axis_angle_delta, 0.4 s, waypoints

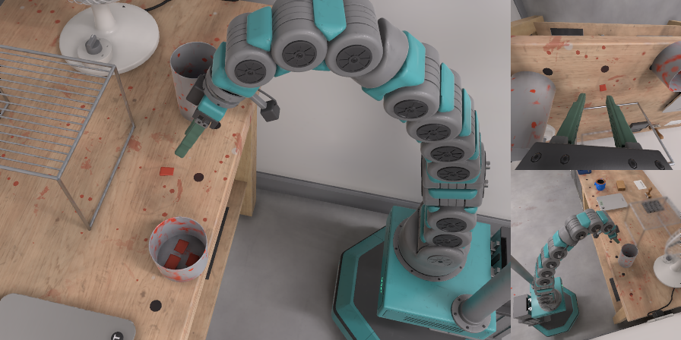R 592 131 947, 45 15 -88, 4 98 18, 39. Camera 367 603 1671, 11 -52 -85, -98 -22 0

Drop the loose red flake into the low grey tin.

position: 3.1 2.8 -1.6; rotation: -0.60 0.09 0.79 18.1
